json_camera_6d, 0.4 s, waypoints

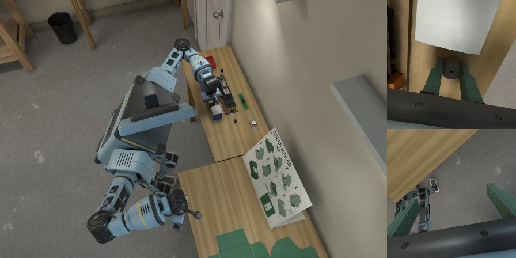R -52 383 1378, 4 51 86, -20 85 -50, 110. L 108 -155 1976, 5 51 86, -96 25 -10, 27. Base. Camera 1645, -4 -51 -86
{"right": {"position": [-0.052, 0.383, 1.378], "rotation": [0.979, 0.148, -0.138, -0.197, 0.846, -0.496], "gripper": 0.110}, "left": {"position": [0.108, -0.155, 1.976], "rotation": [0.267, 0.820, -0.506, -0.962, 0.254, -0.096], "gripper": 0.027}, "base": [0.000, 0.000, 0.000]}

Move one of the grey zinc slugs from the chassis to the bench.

{"right": {"position": [-0.052, 0.383, 1.378], "rotation": [0.979, 0.148, -0.138, -0.197, 0.845, -0.496], "gripper": 0.110}, "left": {"position": [0.108, -0.150, 1.986], "rotation": [0.266, 0.820, -0.506, -0.963, 0.253, -0.096], "gripper": 0.000}, "base": [0.000, 0.000, 0.000]}
